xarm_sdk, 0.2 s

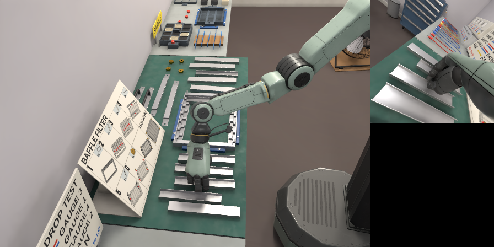R 596 447 21, 0 1 -100, -8 100 1, 0, tips 20 50 148, 31 66 150, 8 68 149, -13 49 72. Base. Camera 414 1144 976, 23 -70 -67, -96 -26 -6
arm.set_servo_cartesian([596.2, 447.3, 20.6, 179.6, 0.2, -175.3])
arm.set_gripper_position(0)
arm.move_thumb(19.5, 50.1, 147.7)
arm.move_index(31.0, 66.1, 149.8)
arm.move_middle(8.2, 68.1, 148.5)
arm.move_ring(-13.4, 48.8, 72.3)
base.move(0.0, 0.0, 0.0)

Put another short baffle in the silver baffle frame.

arm.set_servo_cartesian([596.3, 447.4, 26.4, 179.7, 0.2, -175.3])
arm.set_gripper_position(3)
arm.move_thumb(20.4, 57.1, 145.4)
arm.move_index(30.0, 61.2, 148.1)
arm.move_middle(8.1, 65.9, 147.7)
arm.move_ring(-13.4, 49.8, 69.3)
base.move(-0.1, 0.0, 0.0)
